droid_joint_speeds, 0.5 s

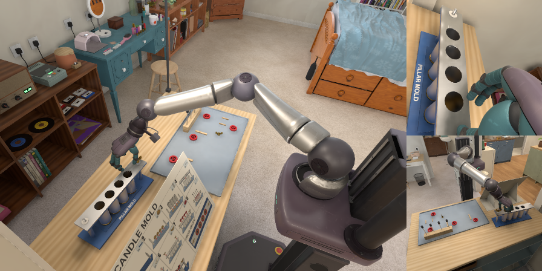R joints 33 84 70 64 -51 45 -41, 701 76 151, -1 0 -100, 54 84 0, 37, tips 18 21 125, 24 73 125, 6 73 126, -10 40 66, -22 39 60. Torso joints 859. Base. Camera 280 539 891, 20 -69 -70, -93 -35 8

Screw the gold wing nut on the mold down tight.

[0.02, 0.02, 0.01, -0.08, 0.03, 0.03, -0.06, 0.65, -0.004, -0.003, 0.000, 0.000, 0.000, 0.000, 0.000, 0.000, 0.000, 0.000, 0.000, 0.000, 0.000, 0.000, 0.000, 0.000, 0.000, 0.000, 0.000]
